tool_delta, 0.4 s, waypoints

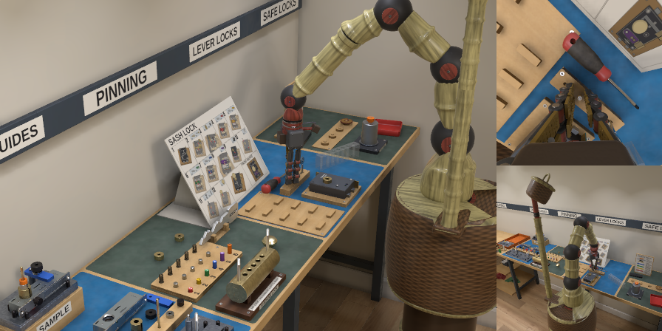R 140 1092 2209, -1 100 0, -30 0 95, 17. Base. Camera 1137, 0 43 90, 100 0 0

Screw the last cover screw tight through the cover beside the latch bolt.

R500501500500500500483 B500500500
